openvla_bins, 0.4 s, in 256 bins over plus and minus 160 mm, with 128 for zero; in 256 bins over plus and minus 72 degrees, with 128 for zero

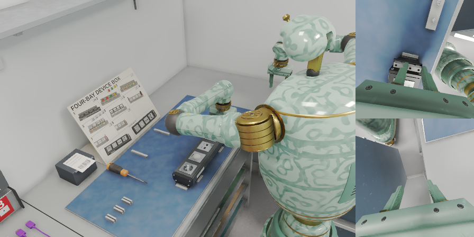R 514 -164 1565, 8 82 57, -85 -24 47, 61. L 206 51 1391, 8 82 56, 85 24 -47, 34. Base. Camera 904, -8 -82 -56

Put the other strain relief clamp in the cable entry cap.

128 128 128 128 128 128 141 128 129 129 128 128 128 114 128 128 128
